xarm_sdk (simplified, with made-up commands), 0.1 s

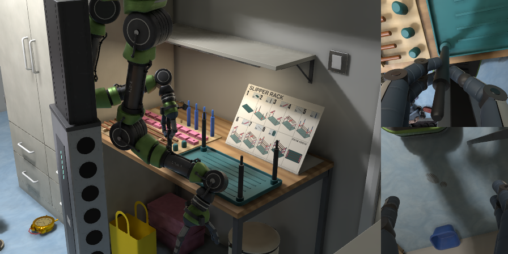R 152 -407 -21, 0 0 -100, 100 0 0, 126, tips 0 -75 146, 12 74 147, -12 74 147. L 299 116 146, -1 5 -100, 0 -100 -5, 8, tips 0 13 144, 12 -12 146, -12 -12 146. Base. Camera -502 -1652 1007, 42 82 -39, 89 -45 0
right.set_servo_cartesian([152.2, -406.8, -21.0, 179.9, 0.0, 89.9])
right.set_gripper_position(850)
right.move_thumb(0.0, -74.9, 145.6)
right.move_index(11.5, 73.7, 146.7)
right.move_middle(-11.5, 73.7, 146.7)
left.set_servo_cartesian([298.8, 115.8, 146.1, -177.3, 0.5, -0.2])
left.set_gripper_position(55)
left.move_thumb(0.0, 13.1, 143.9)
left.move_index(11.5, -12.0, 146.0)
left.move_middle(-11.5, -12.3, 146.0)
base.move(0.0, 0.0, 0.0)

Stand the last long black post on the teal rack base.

right.set_servo_cartesian([152.3, -406.8, -21.0, 180.0, 0.0, 89.9])
right.move_index(11.5, 73.6, 146.8)
right.move_middle(-11.5, 73.6, 146.8)
left.set_servo_cartesian([298.7, 116.0, 135.9, -177.4, 0.4, -0.1])
left.set_gripper_position(0)
left.move_thumb(0.0, 1.0, 138.8)
left.move_index(11.5, -0.6, 141.5)
left.move_middle(-11.5, 0.1, 141.1)
